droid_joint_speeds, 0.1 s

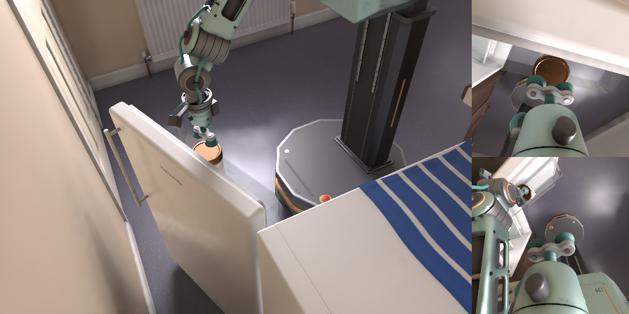R joints 139 -15 60 66 70 -60 -11, 506 78 1140, 0 0 -100, 0 -100 0, 40. L joints 117 -8 -3 83 -8 -33 30, 611 195 820, 0 0 -100, 34 -94 0, 40. Torso joints 641. Camera 767 869 1443, -23 -66 -71, -91 40 -9

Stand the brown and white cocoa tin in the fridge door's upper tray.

[0.00, -0.01, -0.02, -0.02, 0.00, -0.02, -0.01, 0.00, 0.50, -0.03, 0.07, 0.40, -0.02, -0.09, 0.03, 0.00, -0.001]
